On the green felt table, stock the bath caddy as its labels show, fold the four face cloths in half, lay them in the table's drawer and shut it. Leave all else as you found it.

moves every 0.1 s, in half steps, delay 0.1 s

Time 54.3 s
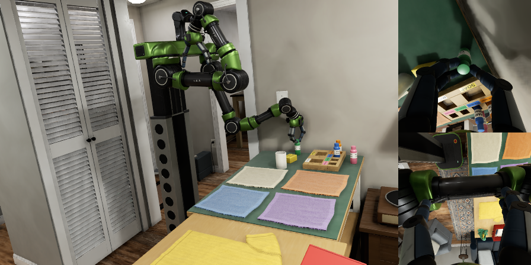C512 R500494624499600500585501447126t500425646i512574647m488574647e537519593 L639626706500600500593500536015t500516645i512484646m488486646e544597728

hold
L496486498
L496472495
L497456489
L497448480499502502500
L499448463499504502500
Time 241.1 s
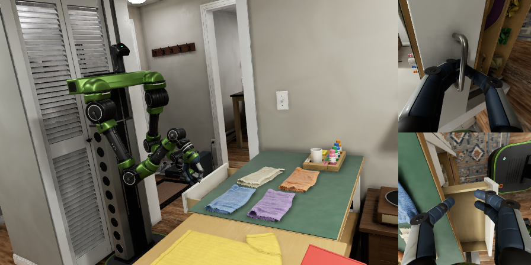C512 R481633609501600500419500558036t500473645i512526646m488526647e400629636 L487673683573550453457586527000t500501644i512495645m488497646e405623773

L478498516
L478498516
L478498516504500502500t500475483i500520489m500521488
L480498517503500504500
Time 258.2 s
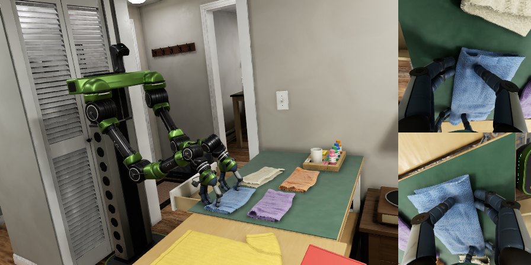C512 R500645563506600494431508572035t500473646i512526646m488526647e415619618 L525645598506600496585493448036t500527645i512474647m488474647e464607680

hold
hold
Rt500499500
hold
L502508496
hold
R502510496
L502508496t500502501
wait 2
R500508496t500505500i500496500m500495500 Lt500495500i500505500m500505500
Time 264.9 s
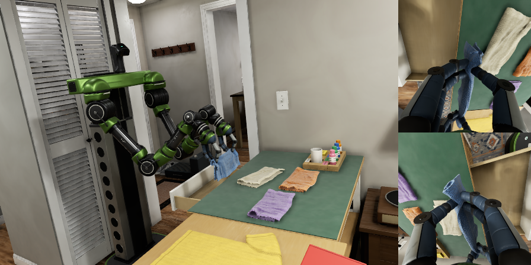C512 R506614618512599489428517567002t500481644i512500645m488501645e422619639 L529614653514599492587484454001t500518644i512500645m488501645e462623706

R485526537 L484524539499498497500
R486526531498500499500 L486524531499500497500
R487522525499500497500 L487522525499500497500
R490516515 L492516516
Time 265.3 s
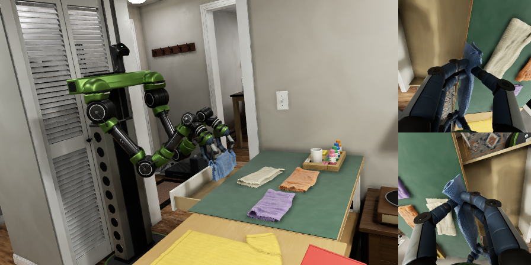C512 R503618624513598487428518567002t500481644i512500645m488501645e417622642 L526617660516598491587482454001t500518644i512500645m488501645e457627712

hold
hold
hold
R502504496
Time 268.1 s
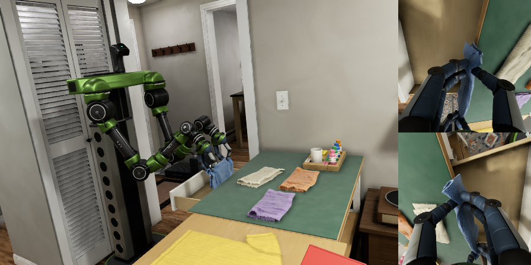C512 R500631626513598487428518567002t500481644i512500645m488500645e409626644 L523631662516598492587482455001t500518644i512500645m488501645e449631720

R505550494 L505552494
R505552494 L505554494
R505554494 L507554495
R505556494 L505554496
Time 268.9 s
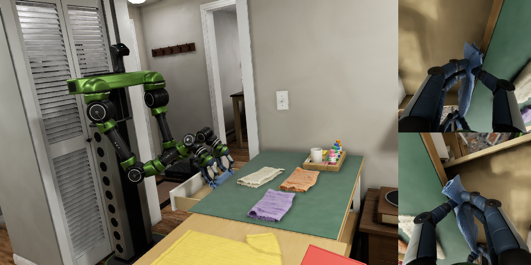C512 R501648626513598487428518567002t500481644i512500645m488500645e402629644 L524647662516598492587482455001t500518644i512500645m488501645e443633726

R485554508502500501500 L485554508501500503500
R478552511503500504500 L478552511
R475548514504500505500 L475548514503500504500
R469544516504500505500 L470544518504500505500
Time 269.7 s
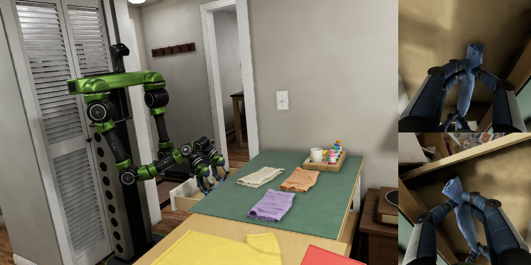C512 R491663632509599491427513567002t500481644i512500645m488501645e391632644 L514663668511599494588487454001t500518644i512500645m488501645e434634734

R469538516504500505500 L471538516503500506500
R472536515504500505500 L471536516
R473536513504500505500 L474536516504500505500
R475534514 L474534516503500504500
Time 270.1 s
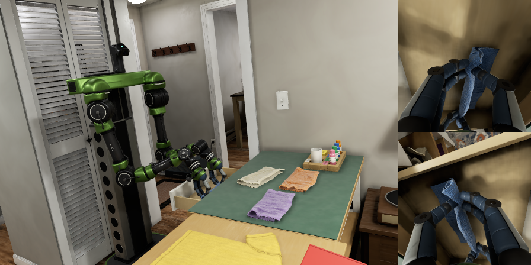C512 R487668635507600493427510567002t500481644i512500645m488501645e387633645 L510668671509600496588490454001t500518644i512500645m488501645e430634738

R475532514504500505500 L476532515503500504500
R477532513 L477530513502500505500i500513493
R478530511504500505500 L478528511503500506500
R481528510 L481526510
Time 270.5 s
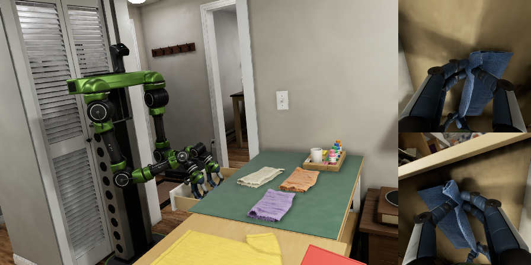C512 R483673638505600495427507568001t500482644i512500645m488500645e383633645 L505673674506600497588494454001t500518644i512500645m488501645e427634741

R482524509i500486493m500487493 L481524510
R482520509502500501500 L482520509
R485514508502500501500 L485516508
R488512505
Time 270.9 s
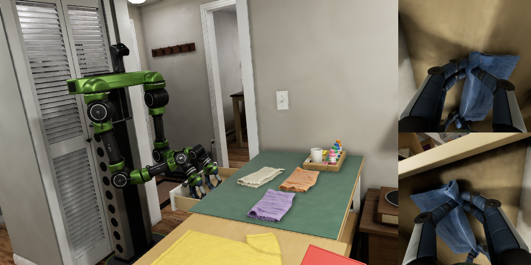C512 R480675639504600496427506568001t500482644i512500646m488499645e380634645 L503675675505600497589494454001t500518644i512500645m488501645e424634743

Rt500518493i500486492
hold
R499508497 L498508499
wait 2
R499502497 L498502499
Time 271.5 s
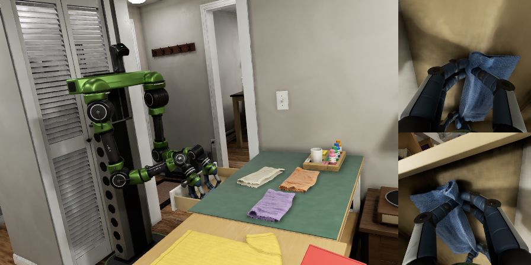C512 R479676640505600496427506568001t500482644i512500646m488499645e380634645 L502675676506600497588494454001t500518644i512500645m488501645e424634744

R499496497 L498496499i500512494
R498492499t500514495i500492495m500494496 L498492499t500486495i500506496m500507495
R496490500t500507499i500506499m500507500 L497490501t500493499i500494500m500494499
R495492502t500500502i500516501m500517502 L495492502t500500501i500484501m500483501
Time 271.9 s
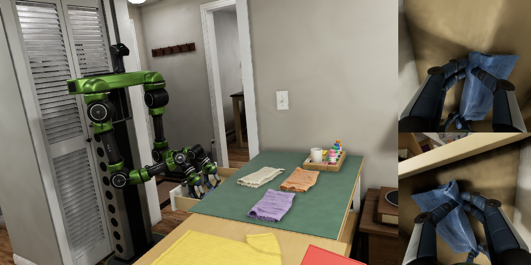C512 R479674640504600496427505568002t500483644i512503646m488502645e380634645 L502674676505600498589495454002t500517644i512498645m488498645e424634744

R492496503t500500502i500515501m500515502 L494496503t500500502i500485502
R492500503t500493502i500518501m500518501 L492500503t500507502i500482501m500482501
R491502504t500497500i500507500m500507500 L491502504t500504501i500492501m500492501
R491504504t500493500i500508500m500508500 L489502503t500508500i500492500m500492500
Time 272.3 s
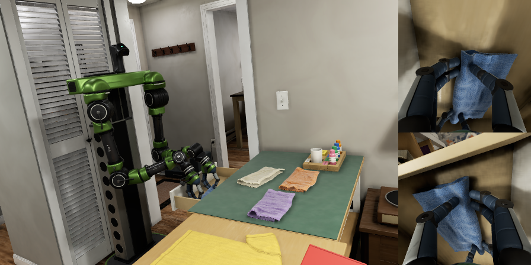C512 R477673641504600496427505568024t500479646i512521647m488521647e378634645 L500673677505600498589495454025t500521646i512479647m488479647e423634745

R488504505i500504500 L488502505t500505500
R488504505 L488502505
R486502506i500501500 L486502506
R485502508 L486504506
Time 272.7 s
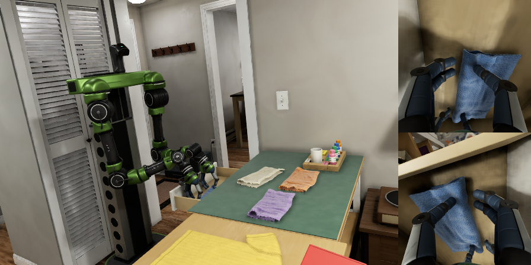C512 R475673642504600496427505568033t500475646i512524647m488524647e377634645 L498673678505600498589494454033t500525646i512476647m488476646e421633747

R486502509 L485502508
R487498507 L487498507
R488492505 L488492505
R492486503 L492484503
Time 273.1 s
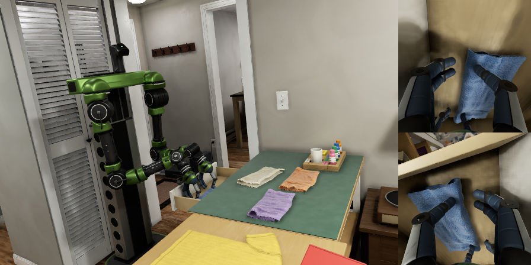C512 R473673644504600496427506568033t500475646i512524647m488525647e375634644 L496672680505600498589494454033t500525646i512475647m488476646e419633749

R495480502 L493480501
R499474497 L499472497
R505468496t500498500i500502500m500501500 L503468495t500502500i500499500m500498500
R509466491 L509466491
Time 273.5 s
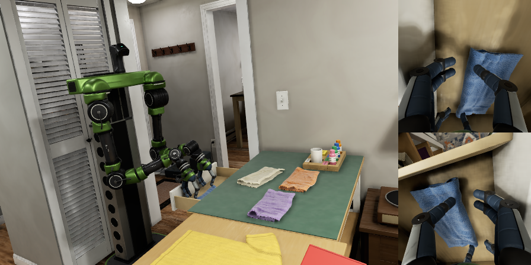C512 R473667644504600496427505568034t500474646i512525647m488525647e375634644 L495667680505600498589494454034t500526646i512475647m488475646e420633748

R512468490 L512468490i500499500m500499500
R511478492 L511478492
hold
hold
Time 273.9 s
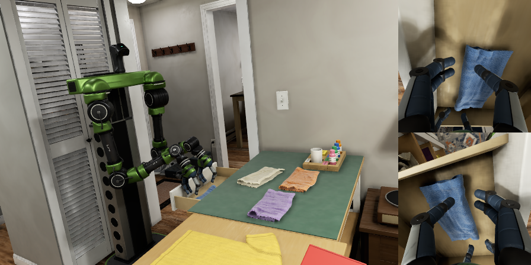C512 R474663643504600496427505568036t500473646i512526647m488525647e378634645 L497663679505600498589495454036t500527646i512474647m488474646e422633746

hold
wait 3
R505488494 L505488494
R512472490 L511474492
R518456487 L515458488
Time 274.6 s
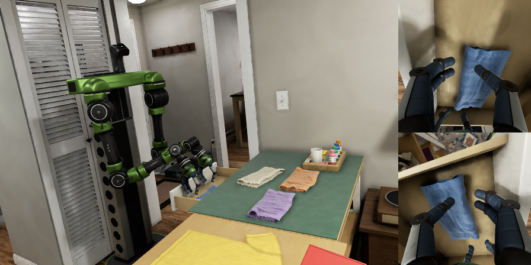C512 R475661643504600496427505568036t500473646i512526647m488525647e379634645 L498661679505600498589494454036t500527646i512474647m488474646e423634745

R522448484 L521448486
R525440482 L526440480
R531436475 L532436474
R536436462 L536436462
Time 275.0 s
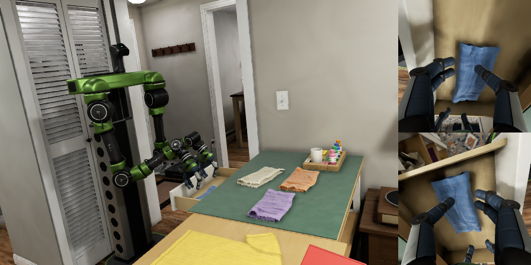C512 R479651640504600496427505568036t500473646i512526647m488525647e386633645 L502651676505600498589494454036t500527646i512474647m488474646e429634739

R538436450500502500500 L538436450
R534440434 L534440434500498500500
R530442421498502499500 L530444421
R525448409498502499500 L525448409
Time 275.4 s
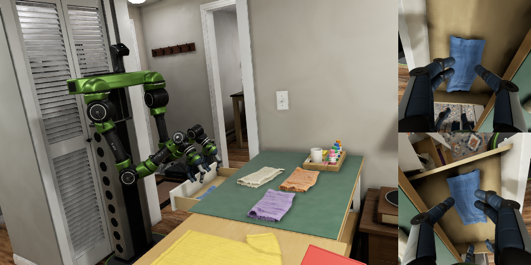C512 R485641631504600496427505568036t500473646i512526647m488525647e396631644 L507641667505600498589494455036t500527646i512474647m488474646e440633727

R522452401 L523452399
R522460394498502499500 L522460394
R522466389 L524466389498498499500
R526474385498502499500 L528476386
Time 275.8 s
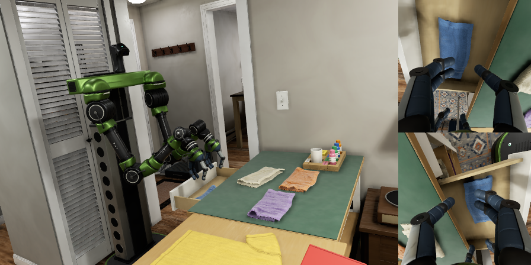C512 R488634616504600496428506569036t500473646i512526647m488525647e404628638 L511634652505600498589495455036t500527646i512474647m488474646e450629712

R532484383 L533482384
R540492385498502499500 L540492385
R545498388 L543498387
R548502390 L547502392
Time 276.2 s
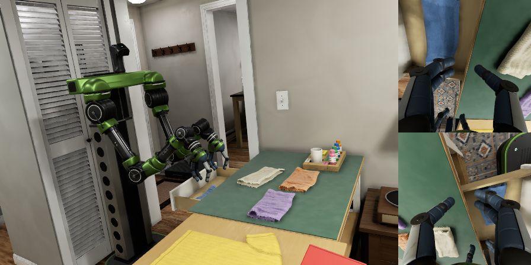C512 R494630595504600495429507570036t500473646i512526647m488525647e411624631 L517630631505600497589494456036t500527646i512474647m488474646e457622698

R549504393 L548504394
R549504397 L549504397
R550506400 L550504400
R549506406 L550506404
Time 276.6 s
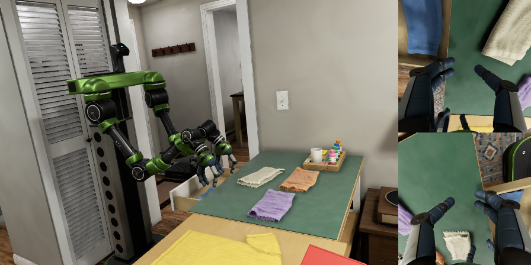C512 R503631578504600495429506570036t500473646i512526647m488525647e419618622 L525631614505600498589494455036t500527646i512474647m488474646e464612687

R549508410 L551508411
R546508416 L548508417
R545510422 L547508423
R541510429 L543508430
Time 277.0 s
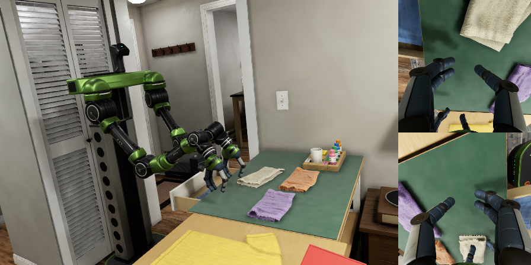C512 R511632564504600495429507570036t500473646i512526647m488525647e426611615 L533631600505600497589494455036t500527646i512474647m488474646e470601677

R540510437 L540510437
R533510445 L533510445
R529510454 L529508454
R518508469 L519506467
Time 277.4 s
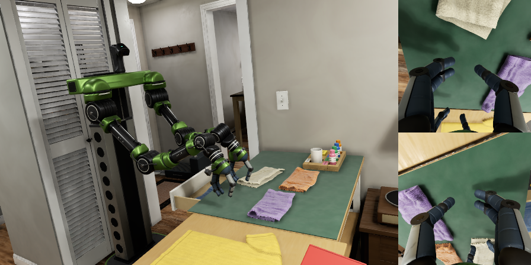C512 R516633555504600495429507570036t500473646i512526647m488525647e431604609 L539632591505600497589494455036t500527646i512474647m488474646e474590670

R511506483
hold
hold
hold
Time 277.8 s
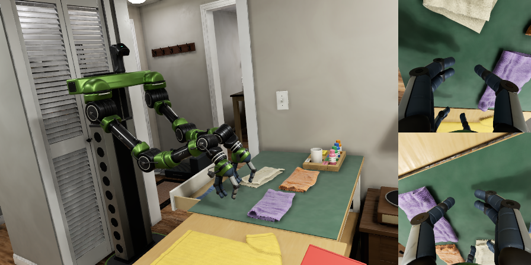C512 R518633553505600495429507570036t500473646i512526647m488525647e431603608 L540632589506600497589494455036t500527646i512474647m488474646e475587668

hold
B507500500
B518500500
B529500500
B537500500
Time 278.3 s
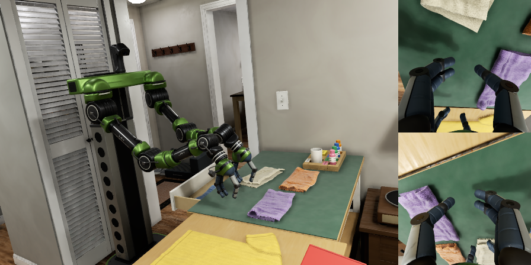C512 R521632551505600494429508570036t500473646i512526647m488525647e437603605 L544632587506600496589493455036t500527646i512474647m488474646e481587665

B541500500
B540500500
B533500500
B523500500
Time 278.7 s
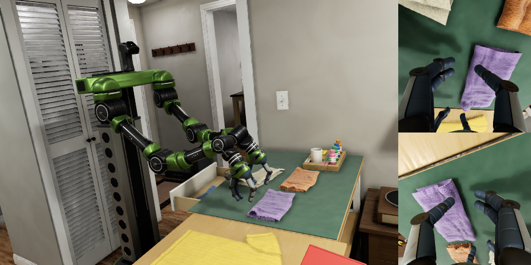C512 R537634540505600495429507570036t500473646i512526647m488525647e452603596 L560633577505600497589494456036t500527646i512474647m488474646e495587656

B510500500
hold
hold
hold
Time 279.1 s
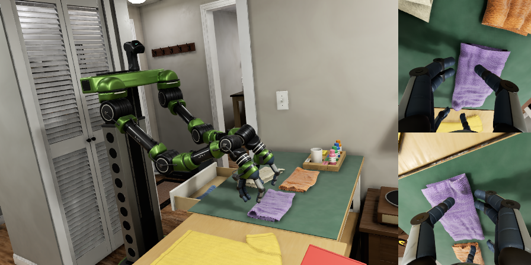C512 R540632539505600495429507570036t500473646i512526647m488525647e453603594 L562632575506600497589493455036t500527646i512474647m488474646e497588655

hold
hold
hold
hold
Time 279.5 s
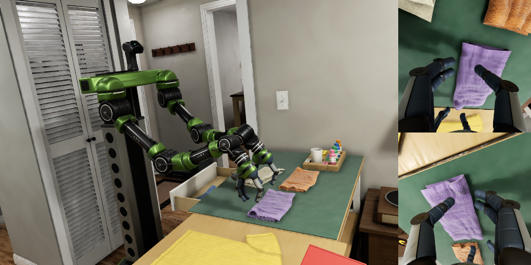C512 R540633539505600495429507570036t500473646i512526647m488525647e454603594 L563633575505600497589494456036t500527646i512474647m488474646e497587654

hold
hold
hold
R502512496 L503512495
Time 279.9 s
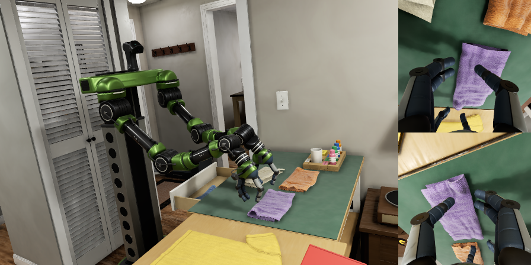C512 R540633539505600495429507570036t500473646i512526647m488525647e454603594 L563632575506600497589494456036t500527646i512474647m488474646e497587654

R502520496 L504520493
R505530496 L505530494
R505538496 L508536493
R505542496 L508542493
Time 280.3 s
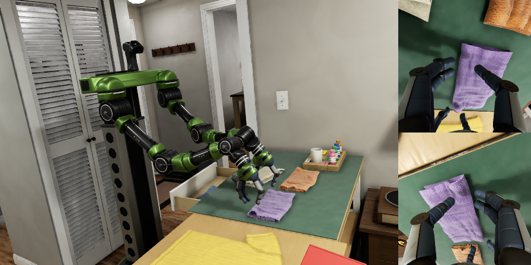C512 R540637539505600495429507570036t500473646i512526647m488525647e453603594 L563637574505600497589494456036t500527646i512474647m488474646e498587654

R505542496 L508542493
R505538496 L508538493
R505532496 L508532493501500498500
L505522494
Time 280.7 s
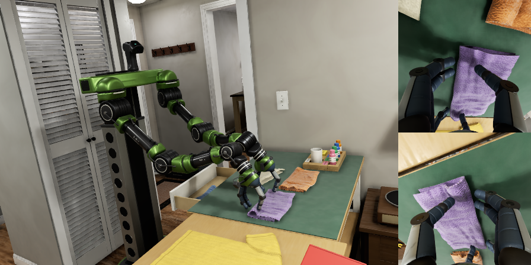C512 R541642538505600495429507570036t500473646i512526647m488525647e453604595 L564642574506600497589494456036t500527646i512474647m488474646e498586654

hold
hold
R501506498
hold
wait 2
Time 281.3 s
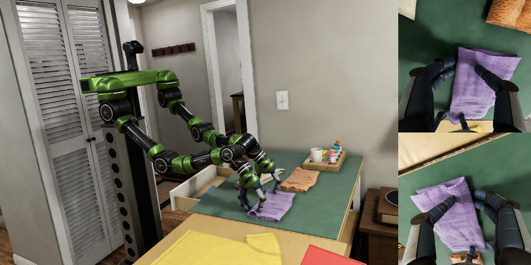C512 R541643538505600495429507570036t500473646i512526647m488525647e453604595 L564643574506600497589493455036t500527646i512474647m488474646e498585654

hold
L504504493
hold
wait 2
L503506495
